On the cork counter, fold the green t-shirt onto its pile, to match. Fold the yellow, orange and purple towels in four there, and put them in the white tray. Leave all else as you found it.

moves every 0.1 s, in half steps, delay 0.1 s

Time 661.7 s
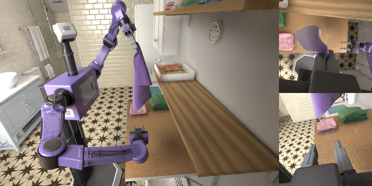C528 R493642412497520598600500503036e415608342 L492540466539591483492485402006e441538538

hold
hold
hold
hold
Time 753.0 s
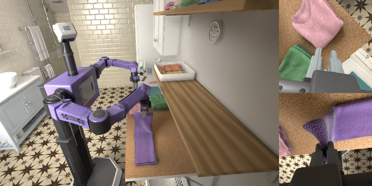C528 R502652450499599516502516401011e452601377 L485650549506597476445523580017e408596602

R500500416520500501500
R500510419520500501500
R501514421520500501500
R501522424520500501500e448530448
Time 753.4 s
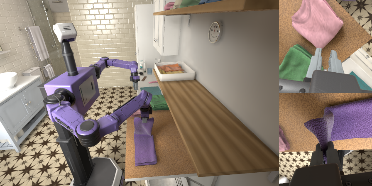C528 R502652435499596528502528404011e443605363 L485650550506597476445523580017e408596602

R501526426520500501500
R501534429518500500500
R501538432517500501500
R499542436517500501500
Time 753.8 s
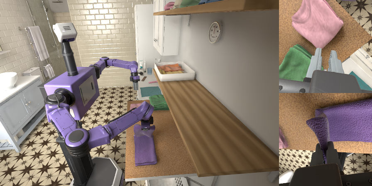C528 R502657422499592539502539408010e434609355 L485650550506597476445523580017e408596602

R500546441514500501500
R500552446514502501500e470528484
R501556450514502501500e471532489
R499560457516500499504
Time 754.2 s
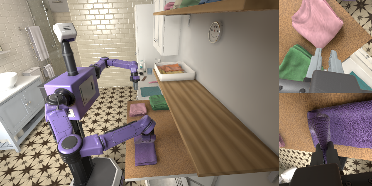C528 R503665412498588548501548412010e428613350 L485650550506597476445523580017e408596602

R501560462516500499500
R500564470514500501500
R500566476514500501500
R499568484514500501500
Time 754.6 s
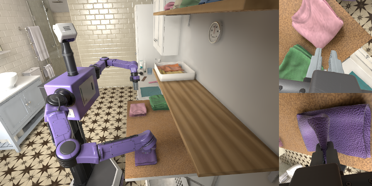C528 R503678405498582557501557418010e424619350 L485650549506597476445523580017e408596602

R499566490513500499500e495536512
R500546494510502499500
hold
hold
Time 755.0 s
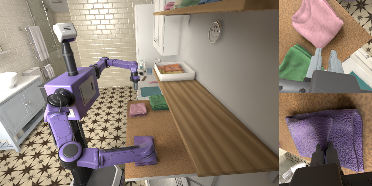C528 R503687403498578562501562422010e424624352 L485650549506597476445523580017e408596602

hold
hold
R500500500500498500526
hold
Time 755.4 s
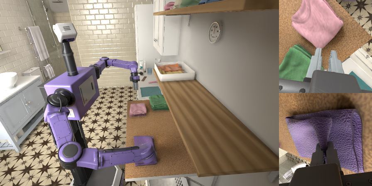C528 R503686403498578562501562422013e424624352 L485650550506597476445523580017e408596602

hold
hold
hold
hold
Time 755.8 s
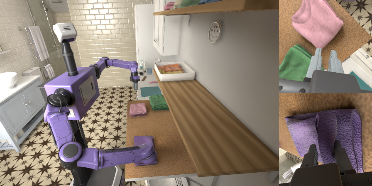C528 R503687403498578562502562422036e424624352 L485650550506597476445523580017e408596602

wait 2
R499498499
R499490493
R501478486
R503464476
R502456469
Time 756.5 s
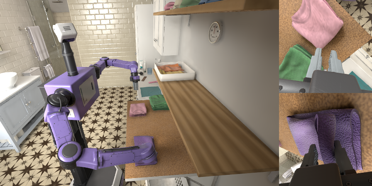C528 R503683401498578562502562422036e423623351 L485650550506597476445523580017e408596602

R500450465
R499448463
R501448462
R500450465
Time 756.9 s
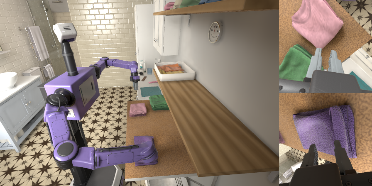C528 R503674395498578562502562422036e422618348 L485650549506597476445523580017e408596602

R500456470e493488493
R500466476
R501480486
hold
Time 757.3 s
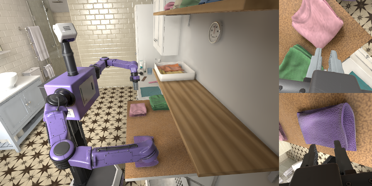C528 R503668390498578562502562422036e421616347 L485650550506597476445523580017e408596602

hold
hold
R497486497502496496540 L501502483500502500540
R496472493503492492540 L505506463500504500540
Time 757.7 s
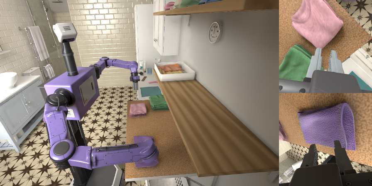C528 R503667390498578562502563422045e421616347 L485650549506597476445523580039e408596602

R494452487505488485535 L509510438501508499523
R492440483507484481500 L511514423500512497500
R492432483508480479500 L510516413500514497500
R493430480508478479500 L509516411500514497500
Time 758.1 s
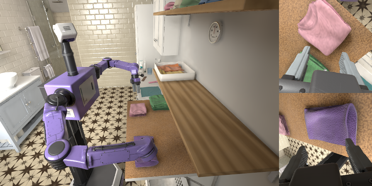C528 R502657387501576565516564425080e418613344 L487653537505597476451523584062e417598601

R492430483508478479500e488488492 L510516410500512497500
R492430483508480479500e488490492 L512516411500512497500
R492430485508480479500e492490494 L512516411500512497500
R494430487508480476500 L510516413500512497500
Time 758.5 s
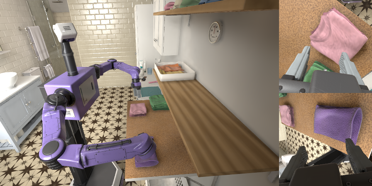C528 R501646384502573569532565431080e416611343 L489655523505597476457523587062e427600598

R499428496507482475500 L512516411500512494500e570526458
R503426506506484473500 L510516410499514496500
R506426513506486473500 L510516410499514496500
R508426515506486473500 L510516413500514497500
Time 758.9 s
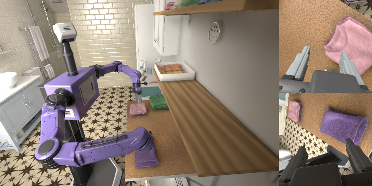C528 R501632384506569572551560438080e415608342 L491658505505597476466524591062e443605589

R509426513506486473500 L510516413502512496500
R509428513506486473500 L510516413500512497500
R509426513506486473500 L512516411500512497500
R508426515506486473500 L512516411500512497500
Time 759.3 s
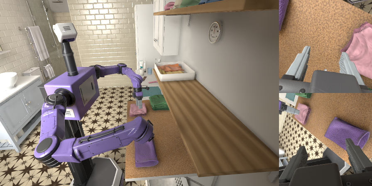C528 R502620386510566575564553444080e415606342 L493661491504597477472524593062e452607581

R506426513506486473500e506476500 L512516411500512497500
R506426513506486473500e503474500 L512516411499512496500
R506426513506486473500 L510518413499512496500
R508424515506486473500 L510522413500514497500
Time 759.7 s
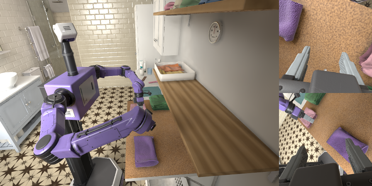C528 R503607389514561578576543452080e416602342 L495664475504597477480524595062e461609568

R509424516504486472500 L510524413499514499500
R510424518504486472500 L512524414500512500500
R510424520501486472500 L510526416500512500500
R510422520501486472500 L510524416499512499500e519520416
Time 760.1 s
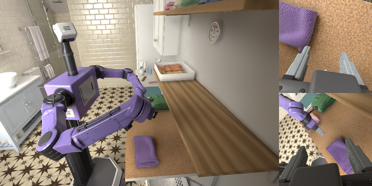C528 R505592392517556581588529462080e420598344 L497669458502597477488523597062e469612550

R510422520500486470500 L510524413499512499500
R512422522500486470500 L510526416497512500500
R512422522500488473500e526466517 L510538427499510499500
R512424519500488473500e516460515 L509552441
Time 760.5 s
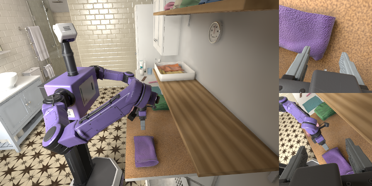C528 R507578395520553583594512470080e425593347 L499674443500597476496524597062e471615535

R509434519500490476500 L505556461499502499500
R508448515501492480500 L506550476
R504468510501494489500 L502532490
hold
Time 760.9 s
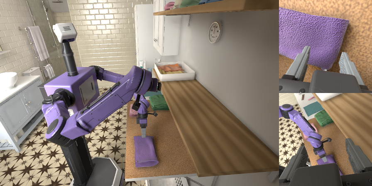C528 R509568398521550584597501475080e428588349 L500683437500597476497524597062e470619528

hold
hold
L500500500
L500502500
L501514501
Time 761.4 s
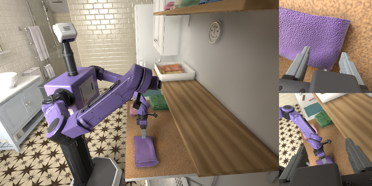C528 R509568398521550584597500476080e428588349 L500683437501597476497524597062e470619528

L500526503
L500536506500502500500
L498538504
L500534503
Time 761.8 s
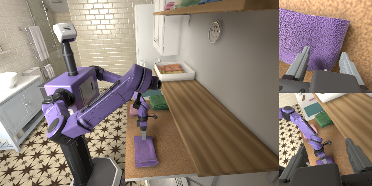C528 R509568398521550584597500475080e428588349 L500688437501597476497524597062e469621528

L500528500
L501516499
hold
hold
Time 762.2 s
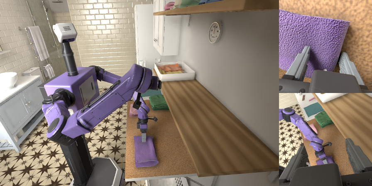C528 R509568398521550584597500475080e428588349 L500692437500597476498524597062e468623527

hold
L499500501500498500494
hold
L497502500500498500494
hold
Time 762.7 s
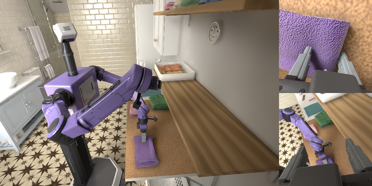C528 R509568398521550584597500475080e428588349 L500692437501597476497524597050e468624527

L499504501500500500494
hold
L501504501500500500494
L500504500
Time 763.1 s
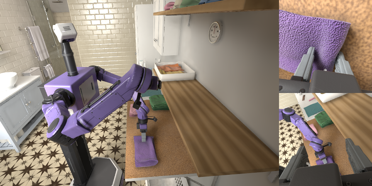C528 R509568398521550584597500475080e428588349 L500693437501597475497525597038e468624527

L500504500500500500494
hold
L500502503503500500494
hold
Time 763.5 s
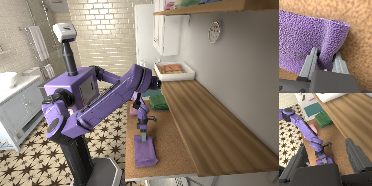C528 R509568398521550584597500475080e428588349 L500693437501597475497525597028e468624527

L500504503501500501494
hold
L500504500500500500494
L500504500
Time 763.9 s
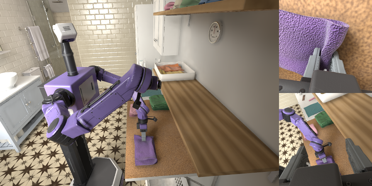C528 R509568398521550584597500475080e428588349 L500693437501597475496525597020e468624527

L500504500500500500494
hold
hold
L499506499501500501494
